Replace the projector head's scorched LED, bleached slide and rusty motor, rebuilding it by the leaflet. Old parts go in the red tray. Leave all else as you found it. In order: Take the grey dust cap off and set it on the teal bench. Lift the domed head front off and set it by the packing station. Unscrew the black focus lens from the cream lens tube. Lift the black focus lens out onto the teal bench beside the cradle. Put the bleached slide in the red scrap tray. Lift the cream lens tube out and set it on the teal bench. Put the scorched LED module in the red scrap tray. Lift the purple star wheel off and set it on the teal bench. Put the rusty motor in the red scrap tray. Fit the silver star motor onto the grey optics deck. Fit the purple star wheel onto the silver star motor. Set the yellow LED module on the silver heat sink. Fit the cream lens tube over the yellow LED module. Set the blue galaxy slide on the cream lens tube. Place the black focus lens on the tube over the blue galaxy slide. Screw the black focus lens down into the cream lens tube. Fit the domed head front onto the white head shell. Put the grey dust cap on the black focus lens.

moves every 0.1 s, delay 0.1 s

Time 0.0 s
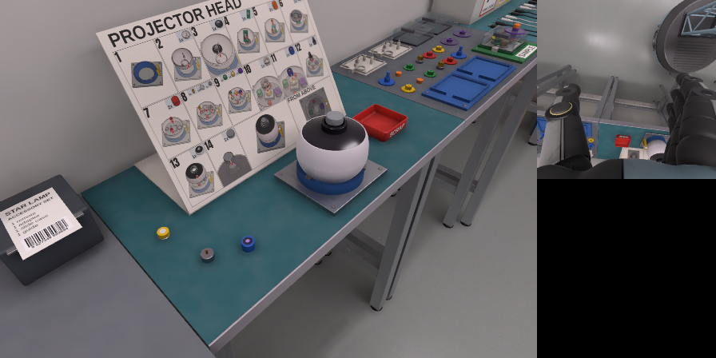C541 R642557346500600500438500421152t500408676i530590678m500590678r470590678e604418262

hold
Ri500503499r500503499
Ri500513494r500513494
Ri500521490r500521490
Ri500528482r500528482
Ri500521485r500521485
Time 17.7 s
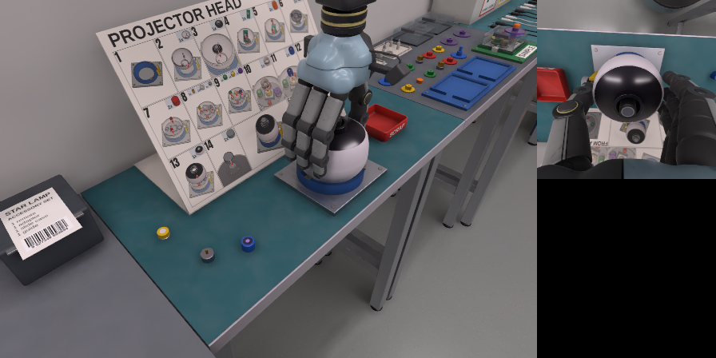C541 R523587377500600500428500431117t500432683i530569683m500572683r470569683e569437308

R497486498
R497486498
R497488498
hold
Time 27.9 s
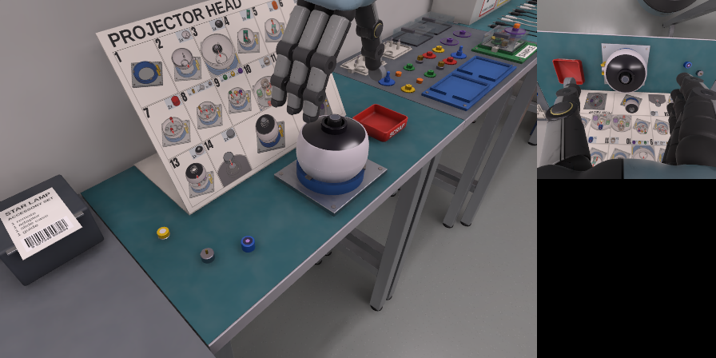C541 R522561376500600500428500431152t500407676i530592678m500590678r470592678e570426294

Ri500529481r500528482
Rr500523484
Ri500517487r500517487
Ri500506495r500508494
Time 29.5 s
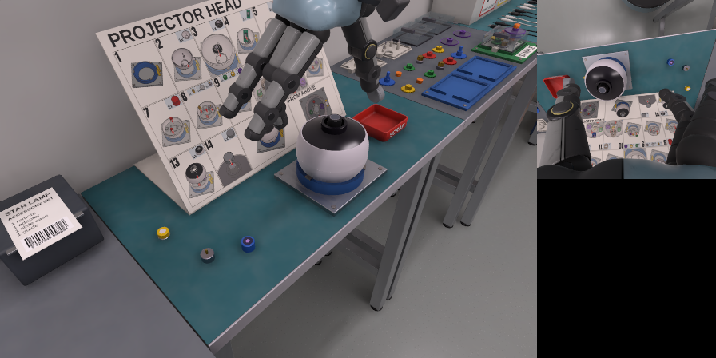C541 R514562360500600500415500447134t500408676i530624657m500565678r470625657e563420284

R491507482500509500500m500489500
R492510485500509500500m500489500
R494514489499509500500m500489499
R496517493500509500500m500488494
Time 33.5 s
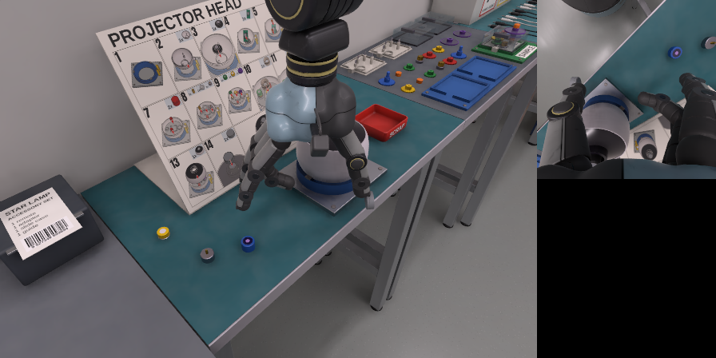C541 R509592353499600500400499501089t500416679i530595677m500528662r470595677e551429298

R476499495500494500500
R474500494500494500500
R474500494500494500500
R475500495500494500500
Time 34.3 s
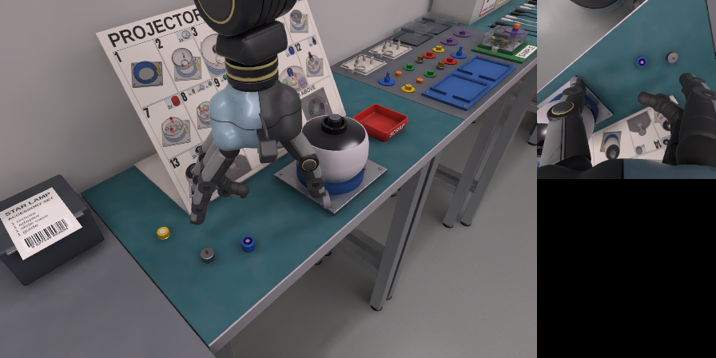C541 R492592349500600500401500487089t500416679i530595677m500528662r470595677e543430299

hold
hold
Rt500504502i500497501m500499502r500497501
Rt500535509i500483507m500499511r500484507
Rt500578506i500456514m500491521r500458513
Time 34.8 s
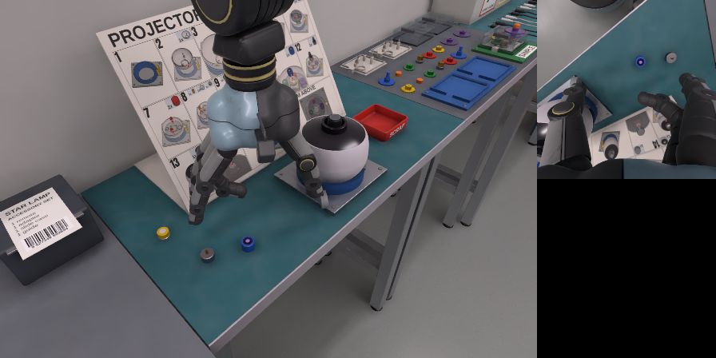C541 R492592349500600500401500487083t500422682i530591678m500528665r470591678e543430299

Rt500610487i500429512m500491524r500432512
Rt500604472i500432506m500485516r500433507
Rt500570472m500486506r500454501
Rt500539477
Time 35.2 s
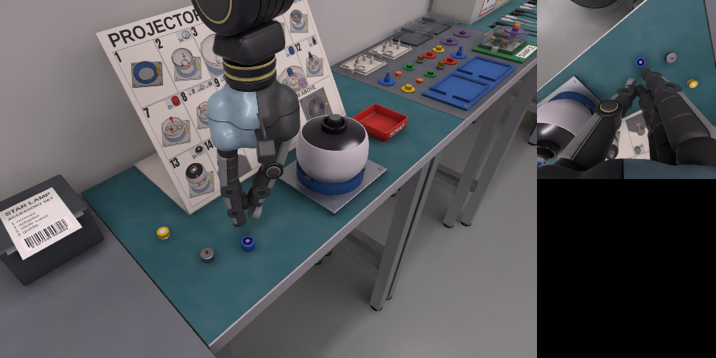C541 R492592349500600500401500487000t500519677i530520690m500534691r470523691e543430299

Rt500526482i500496499m500489499r500496499
Rt500513491i500493493m500472490r500492492
Rt500496497i500495475m500471471r500492475
Rt500480500i500495453m500471451r500498452
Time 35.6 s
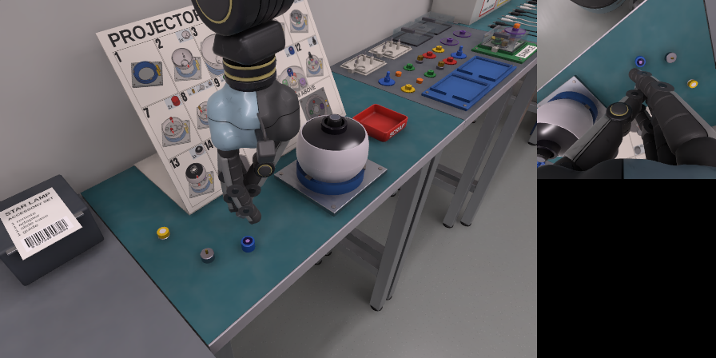C541 R492591349500600500401500487000t500522675i530506682m500535688r470507682e543430299

Rt500476500i500507452m500480446r500503451
Rt500479502i500510471m500477456r500510468
Rt500493499m500492478r500506489
Rt500493501i500506497m500502496r500505497
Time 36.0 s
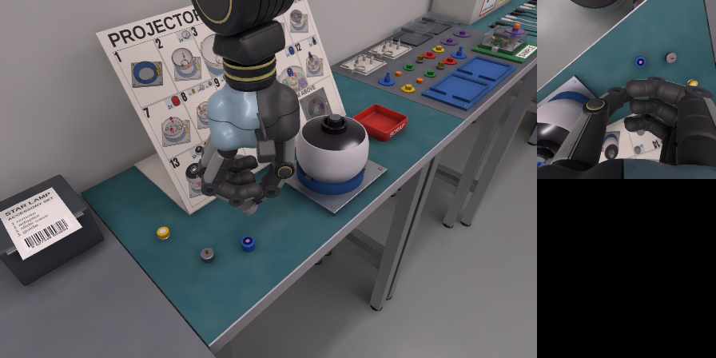C541 R492591349500600500401500487000t500502674i530511636m500514637r470511634e543430299

Rt500496500i500503496m500502497r500503498
Rt500497501m500500496
Rt500499501
Rt500498503m500499498
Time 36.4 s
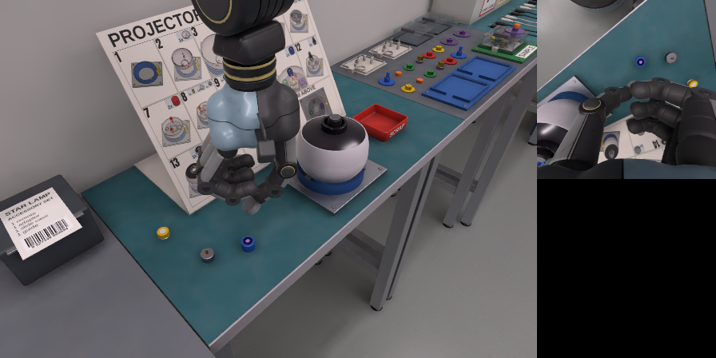C541 R492591349500600500401500487000t500499674i530514633m500516634r470514633e543430299

R500500500500500499500t500500502
R500500501501500497500t500500502
R499501502501501496500t500502501
R499502504501501494500t500503501m500499500
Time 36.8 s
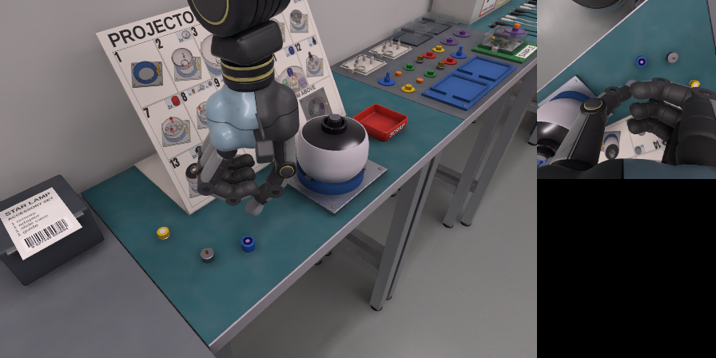C541 R492592349503600501401503487000t500498677i530514633m500515633r470514632e541431298

R499502505501501492500t500503500
R499502504501501492500
R499502504501501492500
R500502505501501492500
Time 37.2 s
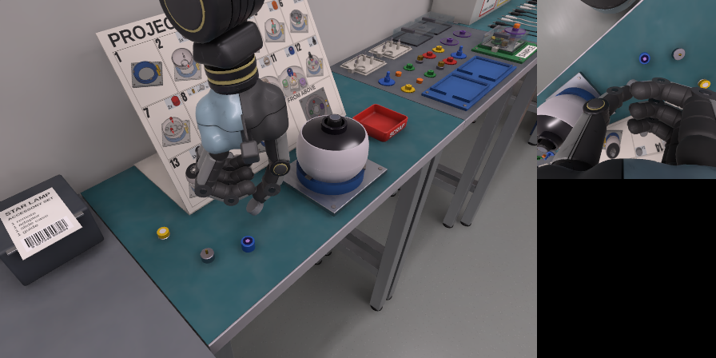C541 R492593351513599502402513489000t500500677i530514633m500515633r470514632e533433299

R500502505501501491500
R499502504501502491500t500500499
R499502504501502492500
R499503504501501492500t500500499
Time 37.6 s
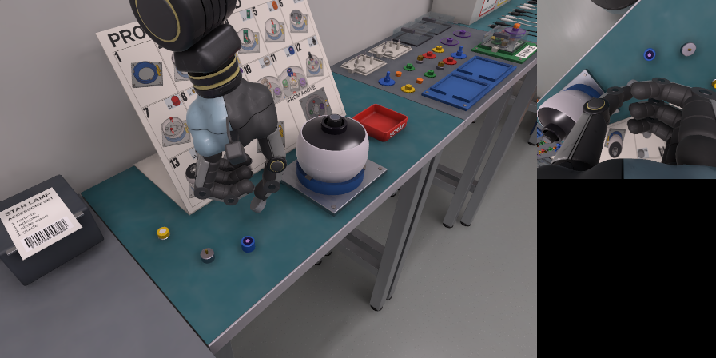C541 R492594353525597502404525491000t500501676i530514633m500515633r470514632e526436299

R500502505501501492500t500500499
R499502504501501492500
R499502504501501492500
R500504504501501492500t500499500
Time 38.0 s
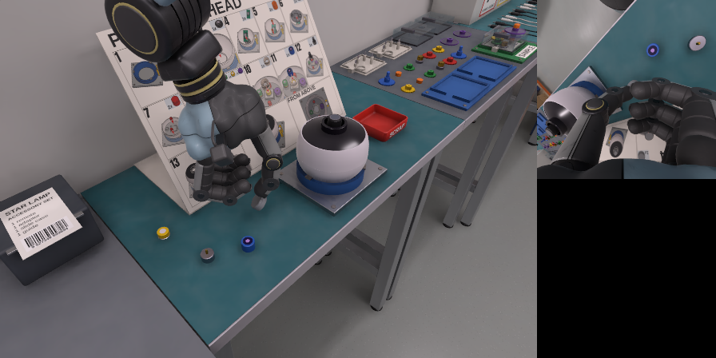C541 R493594355535593503407536493000t500501676i530514633m500515633r470514632e519439300

R499506504500501493500
R500508502
R500507502500500498500
hold
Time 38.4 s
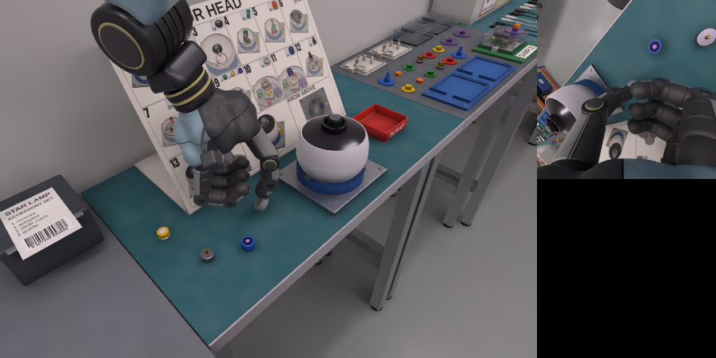C541 R493597356542591503409542494000t500500676i530514633m500515633r470514632e514443302

hold
hold
hold
hold
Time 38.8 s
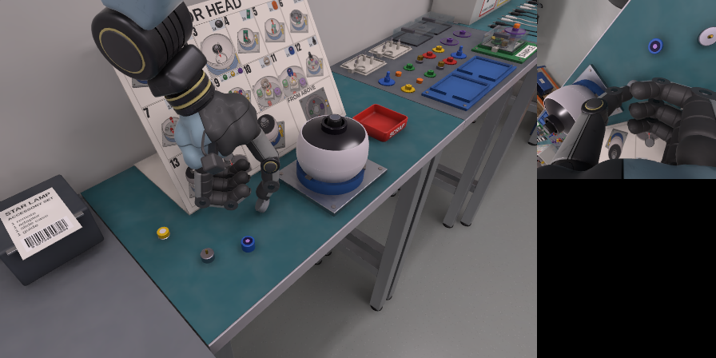C541 R492597356542591503409542494000t500500676i530514633m500515633r470514632e514444302

hold
R502502500
R503503500
R504504500
R504504500
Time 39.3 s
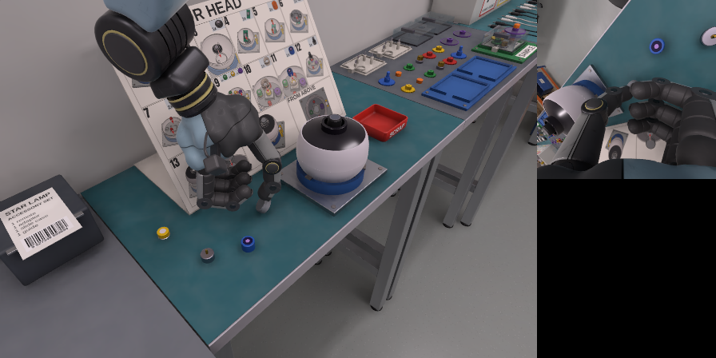C541 R493598356542591503409542494000t500500676i530514633m500515633r470514632e514444303

R504504500
R504504500
R504503500
R504504500
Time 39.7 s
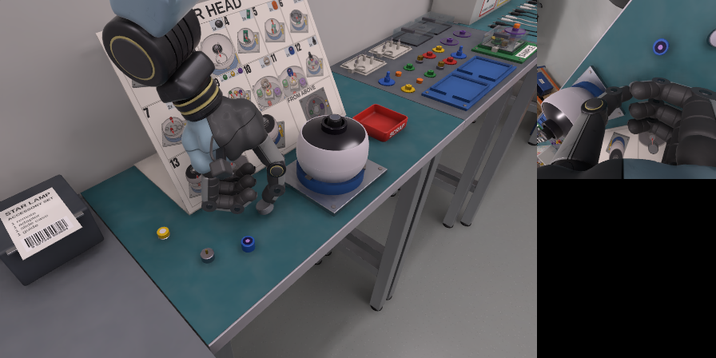C541 R495600356542591503409542494000t500500676i530514633m500515633r470514632e514444303

R503504500
R503503500
R504503500
R504503500
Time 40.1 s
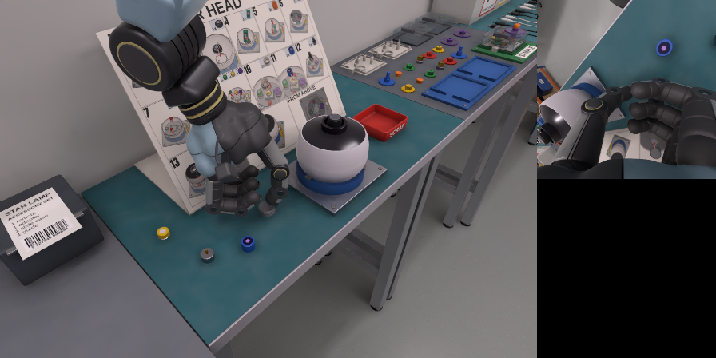C541 R496601356542591503409542494000t500500676i530514633m500515633r470514632e514445304

R504504500
R503503500
hold
hold
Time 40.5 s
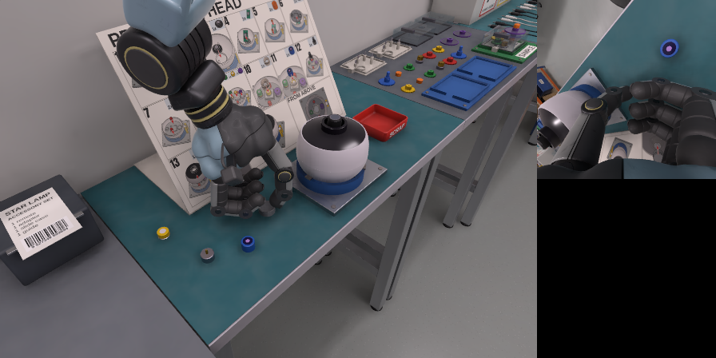C541 R498602356542591503409542494000t500500676i530514633m500515633r470514632e514445304

hold
R500501500500500499500
R500502500500500498500
R500503500500500497500
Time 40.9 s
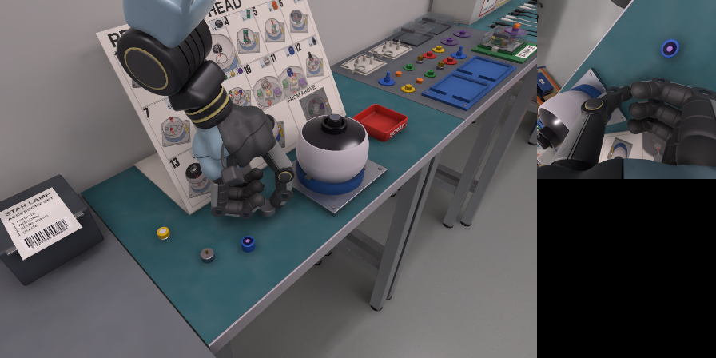C541 R498603356543590503410543494000t500500676i530514633m500515633r470514632e513446304

R500503500501500495500
R501504500501500493500t500501501
R500503500501500492500
R501503500500500491500
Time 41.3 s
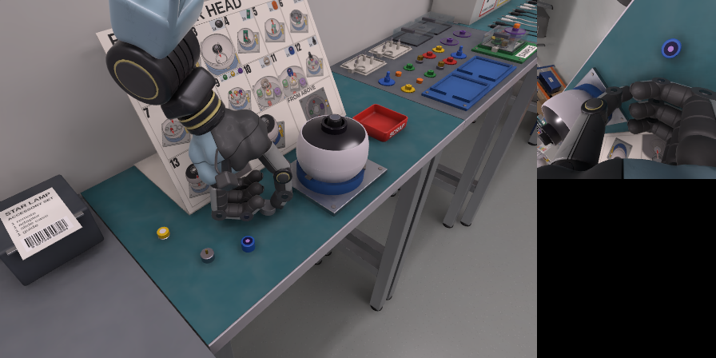C541 R498603356550586504414550495000t500499676i530514633m500515633r470514632e508449304

R501503500500500491500
R500503500501500491500
R500503500501500491500
R500503500500500492500t500503499
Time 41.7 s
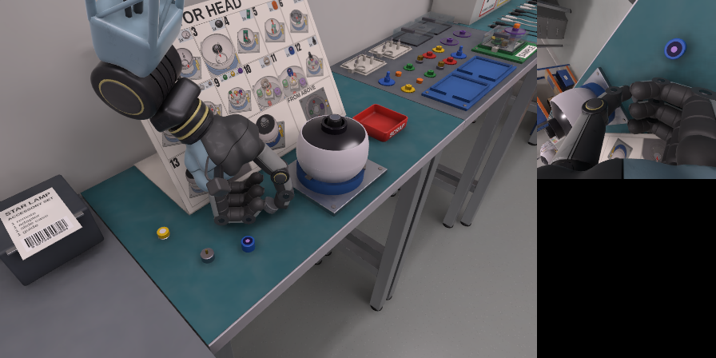C541 R499604356560580504421561495000t500499677i530514633m500515633r470514632e502454304

R500502500500500495500
R501501500500500497500t500501499
R500501500t500500499
R500502500
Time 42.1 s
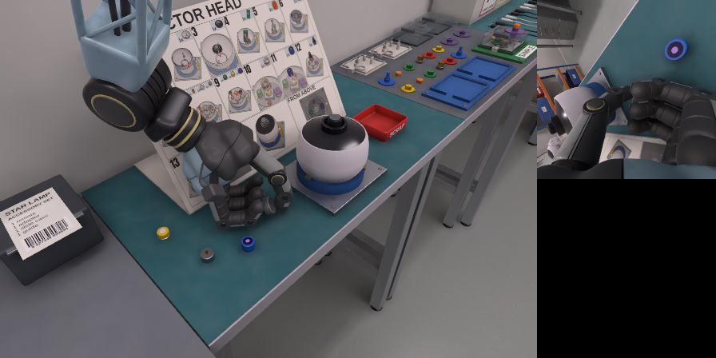C541 R499604356565576504424565495000t500501676i530514633m500515633r470514632e499456305

Rt500499500
hold
hold
hold
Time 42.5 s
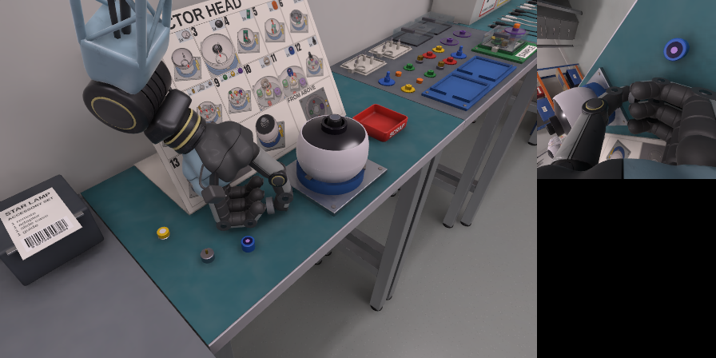C541 R499605356565576504424565495000t500500676i530514633m500515633r470514632e499456305

hold
R500499500500500502500
R500499500500500504500
R501499500500500505500
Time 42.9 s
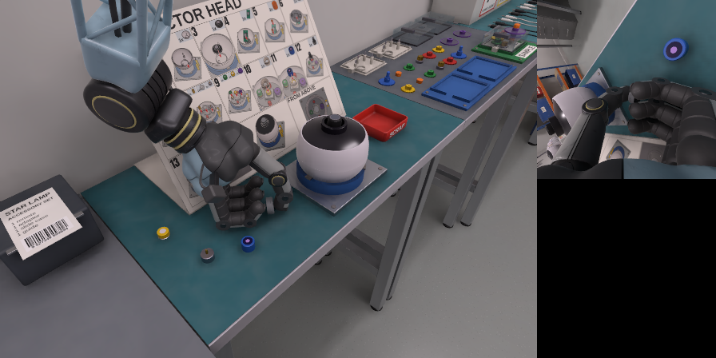C541 R499605356563578504422563495000t500500676i530514633m500515633r470514632e500455305

R502499499500500506500
R501499499500500507500
R501498499500500507500
R501498500499500506500
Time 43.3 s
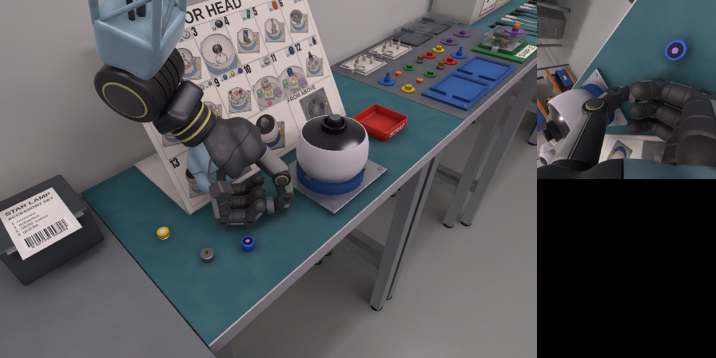C541 R499604356555583504417556495000t500500676i530514633m500515633r470514632e505451304

R502499500499500506500
R502499500500500507500
R501498499500500507500
R501498499499500507500
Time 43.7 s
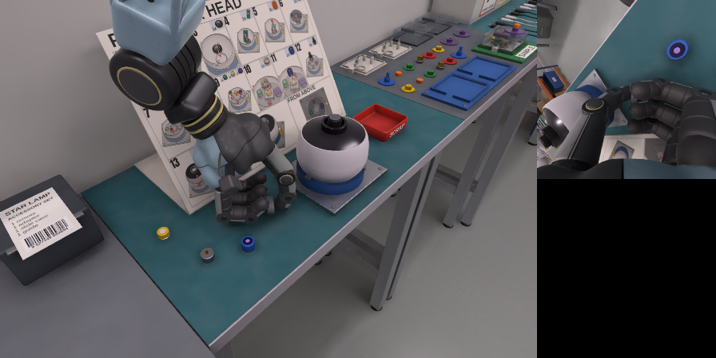C541 R500604356548588504412548495000t500500676i530514633m500515633r470514632e510447304

R501499500499500506500
R502499500500501506500
R501499499500500507500
R501498499500500507500
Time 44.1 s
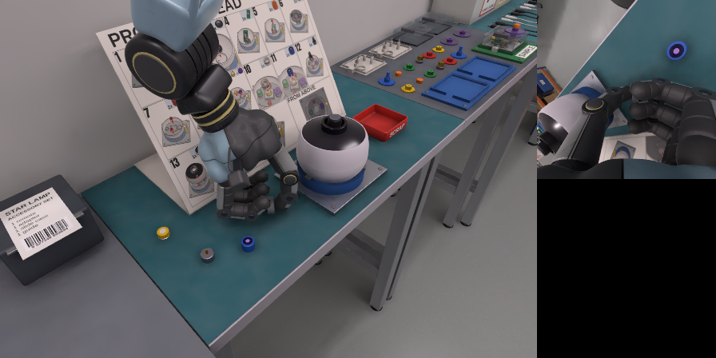C541 R500604356540592503409540494000t500500676i530514633m500515633r470514632e515444304

R501498500499500507500
R501499499499500506500
R502499499499500506500
R502499499500500507500
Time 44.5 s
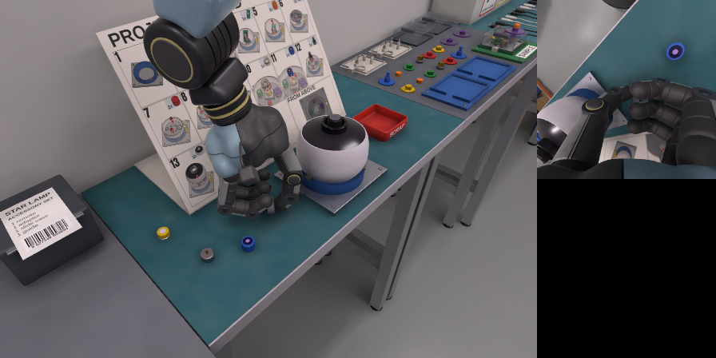C541 R500603355532595502405532494000t500500676i530514633m500515633r470514632e521442304

R501499500500500507500
R501499500500500507500
R501499500499500507500
R502498499499500506500
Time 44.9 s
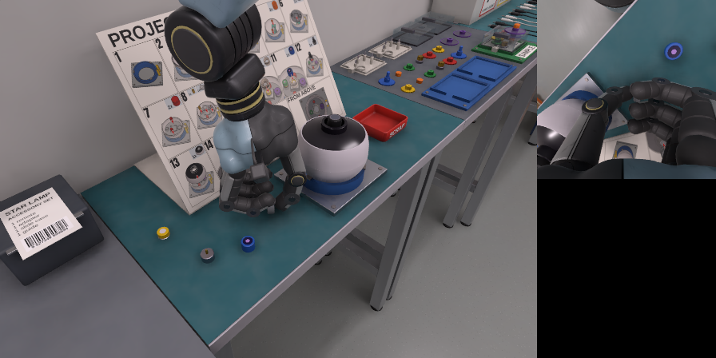C541 R500603355522597502403522494000t500500676i530514633m500515633r470514632e527439305

R502499499500500506500
R501499499500500507500
R501499500500500507500
R502499500499500507500
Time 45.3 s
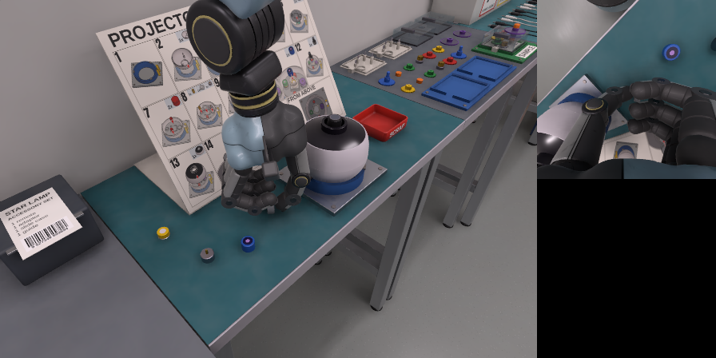C541 R501602355513599502401514494000t500500676i530514633m500515633r470514632e534437305

R501500499499500506500
R501499499499500507500
R501499499500500507500
R502499500500500506500
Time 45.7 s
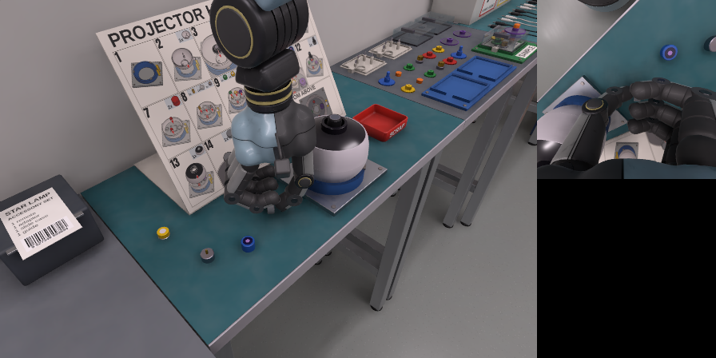C541 R501602355504600501400504494000t500500676i530514633m500515633r470514632e541436306

R501499499500500505500
R498499500
R496499500
R494499500
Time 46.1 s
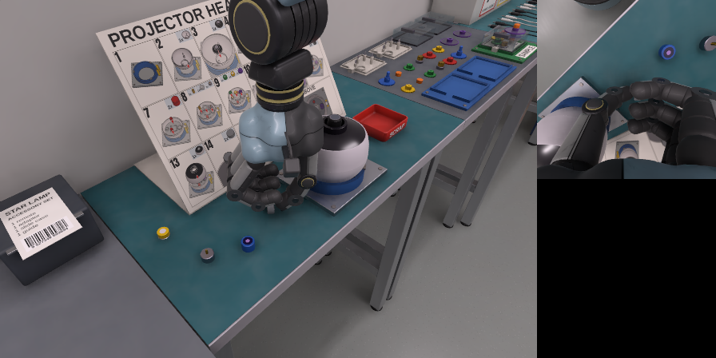C541 R500602355500600501400500494000t500500676i530514633m500515633r470514632e544436306

R495498499
R495496499
R494496500
R494497500
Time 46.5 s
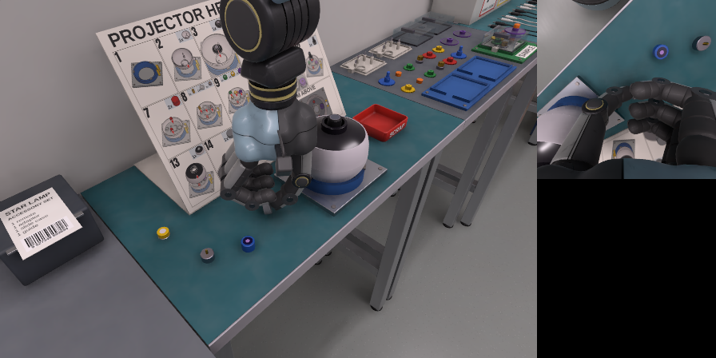C541 R498600355500600501400500494000t500500676i530514633m500515633r470514632e543436306

R495498500
R495498499
R494498500
R494499500
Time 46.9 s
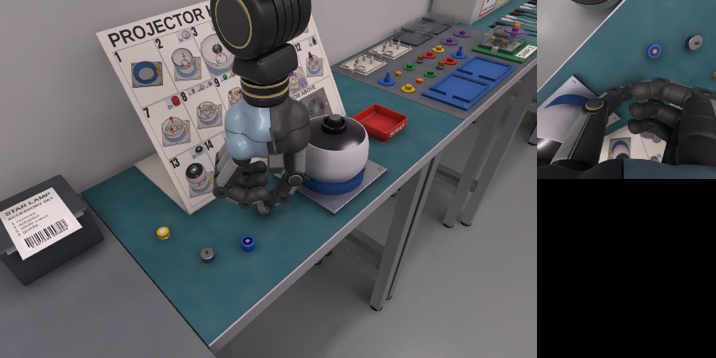C541 R496600354500600501400500494000t500500676i530514633m500515633r470514632e542436305

R495499500
R497495499
R499489499
R500480500
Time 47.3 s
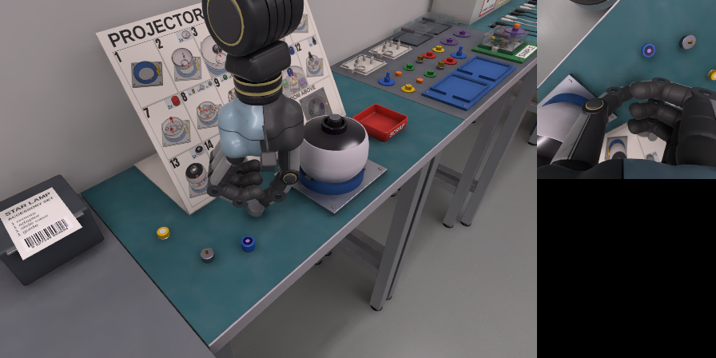C541 R494598354500600501400500494000t500500676i530514633m500515633r470514632e542435304

R500475500
R500478500
R500484500
hold
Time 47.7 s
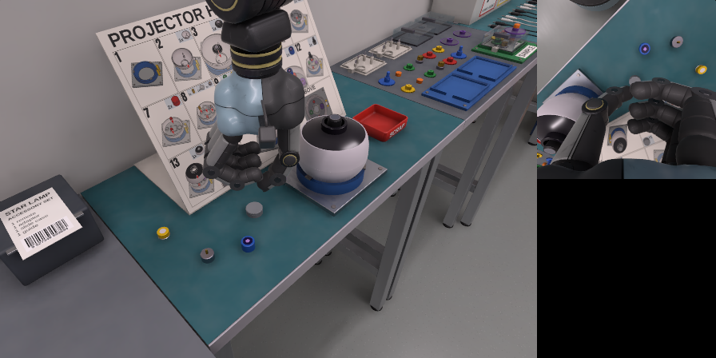C541 R494589354500600501400500494000t500500676i530514633m500515633r470514632e545430299

R500497500499500500500
hold
hold
Rt500499500
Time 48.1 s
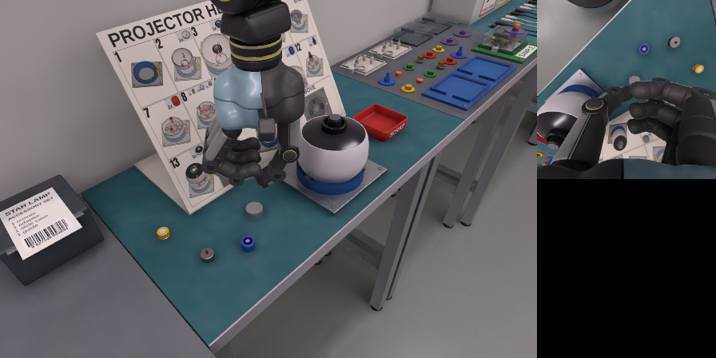C541 R494588354500600500400500494000t500500676i530514633m500515633r470514632e545430299

Rt500486505i500504513m500504513r500504513
Rt500462510i500525537m500524537r500524537
Rt500434507i500556545m500556545r500556545
Rt500427499i500568532m500568532r500568532
Rt500442494i500550512m500550512r500550512
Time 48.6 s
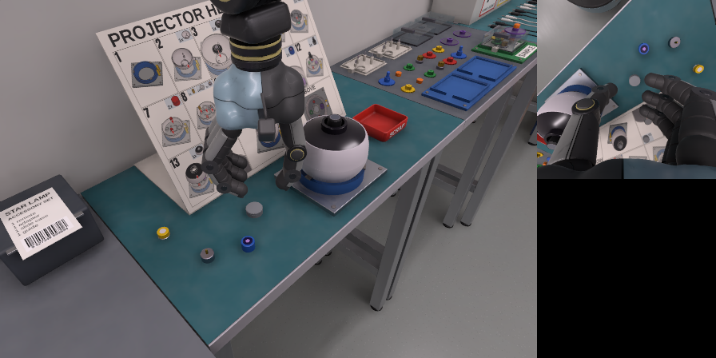C541 R494588354500600500400500494091t500448686i530562679m500563679r470562679e545430299

Rt500463492
Rt500478493i500509499m500509498r500508499
Ri500506498m500505498r500506498
R501499500t500494497i500504499m500504499r500505499
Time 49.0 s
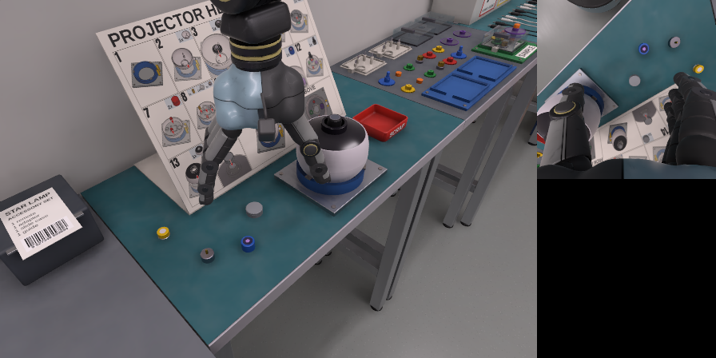C541 R494588354500600500400500494152t500410678i530589679m500588679r470587679e545430299

R501494500500499500500
R501487500500496500500
R502475500500492500500
R505464500500489500500
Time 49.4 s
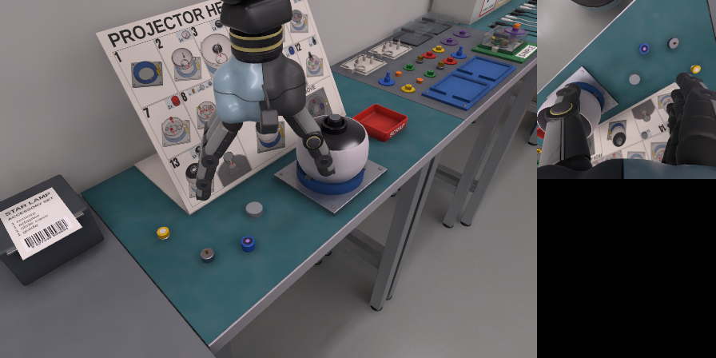C541 R495585354500600500401500490152t500408676i530590678m500590678r470591678e546429298

R511455501500487500500
R517453502500485500500
R526457505499484500500
R534465510499484500500
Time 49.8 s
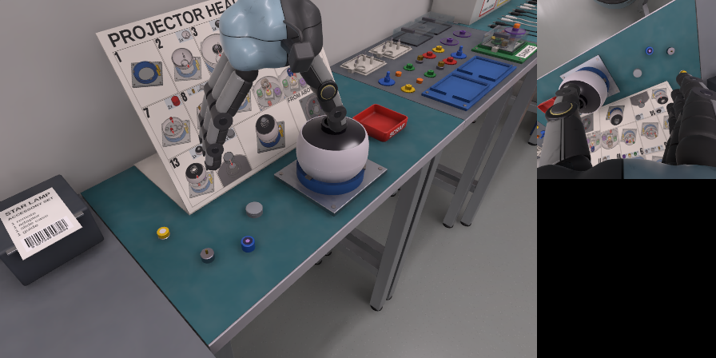C541 R501565355500600501405500468152t500407676i530590678m500590678r470591678e556420285

R540478519499485499500
R541491526500485499500e525503506
R536507533499484500500e523512521
R530519537500484500500e519519531
